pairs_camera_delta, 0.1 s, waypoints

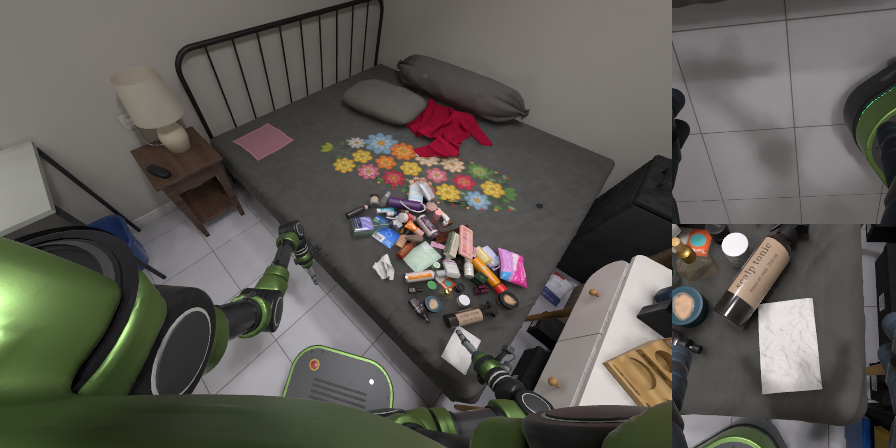R 466 404 744, 39 7 92, 76 53 -37, 126, tips 0 -75 146, 12 74 147, -12 74 147. L -128 196 1033, 1 53 85, 53 71 -45, 126, tips 0 75 145, 12 -74 147, -12 -74 147. Base. Camera 1019, 0 -57 -82

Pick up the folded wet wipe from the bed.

R: position x=+0 y=+20 z=+30 rotation rx=+0.1 ry=-0.4 rz=+0.1 index index_x=+0 index_y=+0 index_z=+0 middle middle_x=+0 middle_y=+0 middle_z=+0 | L: position x=+0 y=+21 z=+30 rotation rx=+0.1 ry=+0.0 rz=+0.0 | base forward=+0 left=+0 turn_left=+0.0
